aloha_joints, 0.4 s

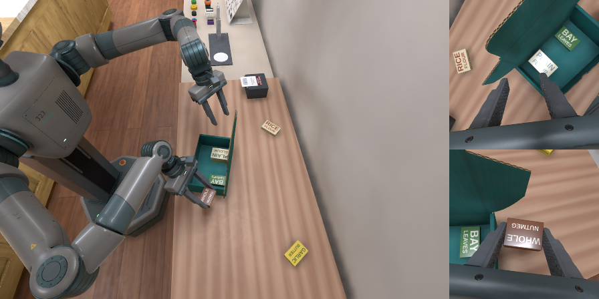R joints 90 34 -90 113 -127 93 89, 695 -173 129, 57 -17 -80, -21 -98 5, 61. L joints 98 31 -80 95 -95 90 27, 695 116 234, 30 -11 -95, -59 -80 -10, 54. Torso joints 640. Base. Camera 791 -406 878, -7 51 -86, 99 15 0
[1.717, 0.534, -1.393, 1.662, -1.659, 1.576, 0.472, 0.42, 1.575, 0.596, -1.567, 1.965, -2.208, 1.625, 1.546, 0.48, 0.640, 0.000, 0.000, 0.000]

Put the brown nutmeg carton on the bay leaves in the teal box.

[1.751, 0.500, -1.382, 1.478, -1.543, 1.663, 0.015, 0.39, 1.550, 0.435, -1.547, 1.902, -2.217, 1.552, 1.490, 0.45, 0.640, 0.000, 0.000, 0.000]
